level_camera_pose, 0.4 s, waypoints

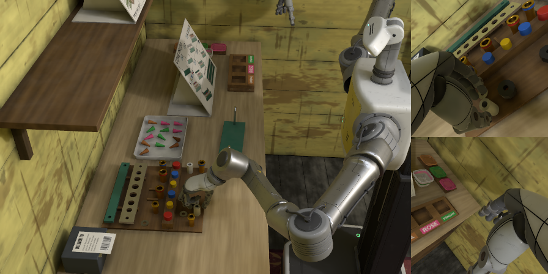R 342 858 1952, 0 100 0, -31 0 95, 104, tips 9 -10 133, 25 112 135, 7 113 135, -11 113 131. L -32 1132 1100, 0 100 0, 99 0 -13, 30, tips 15 -28 134, 25 -74 135, 6 -73 135, -11 -43 71. Base. Camera 1189, 0 61 79, 100 0 0
R586714738500600500469500595104t500500500i500500500m500500500r500500500 L492783525500600500599500487030t500500500i500500500m500500500r500500500 B500500500

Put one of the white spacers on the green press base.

L492787525500600500599500488019t501495500i500506500m500508500
